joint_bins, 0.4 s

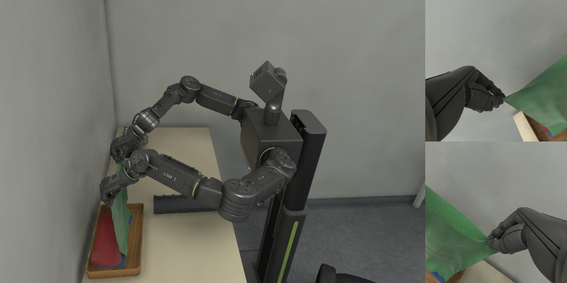R joints 112 12 -108 77 73 -64 74, 640 12 330, 10 1 -99, 99 0 10, 0, tips 12 34 105, 18 45 106, 2 43 106, -11 38 103, -23 40 92. L joints 111 50 -102 89 76 -59 45, 640 251 348, 10 -6 -99, -99 0 -10, 0, tips 12 -39 104, 19 -42 106, 3 -36 104, -11 -38 102, -24 -40 91. Torso joints 735. Base. Camera 479 1065 1069, -16 -84 -52, -99 14 7

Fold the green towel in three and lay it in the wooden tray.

122 122 123 113 129 137 123 0 128 128 128 128 128 128 128 128 128 128 128 128 128 128 128 125 121 121 115 130 139 125 0 128 128 128 128 128 128 128 128 128 128 128 128 128 128 128 127 128 128 128
